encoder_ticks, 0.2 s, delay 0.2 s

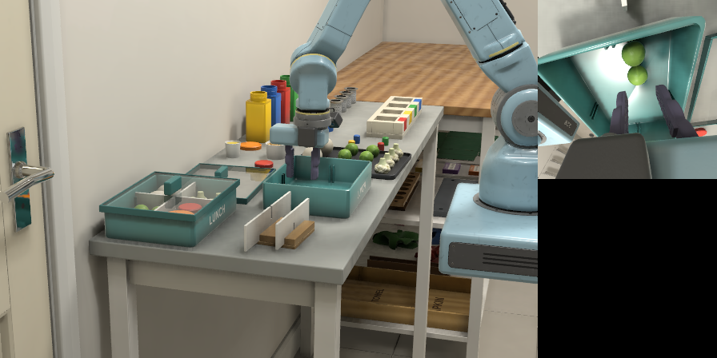R joints -10 26 7 127 -14 31 -75, 437 106 64, 0 1 -100, 100 -2 0, 36. Torso joints 521. Base. Camera 54 1686 516, 27 -92 -28, -96 -28 0
1938,2348,2129,3498,1889,2398,1194,36,521,0,0,2048

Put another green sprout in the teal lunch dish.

2090,2312,2143,3529,1884,2405,1057,39,521,0,0,2048
